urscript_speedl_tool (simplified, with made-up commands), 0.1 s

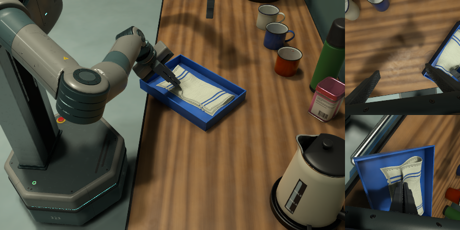R 6 792 961, 51 82 27, 72 -58 38, 2. L 133 628 1198, 0 100 0, -8 0 -100, 128. Camera 1624, 0 70 71, 100 0 0

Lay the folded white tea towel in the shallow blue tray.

right: speedl(in_tool([-0.001, 0.030, -0.034, 0.00, 0.00, 0.00]), a=5)
right: rq_move(245)
left: speedl(in_tool([0.000, 0.000, 0.000, 0.00, 0.00, 0.00]), a=5)
left: rq_move(0)
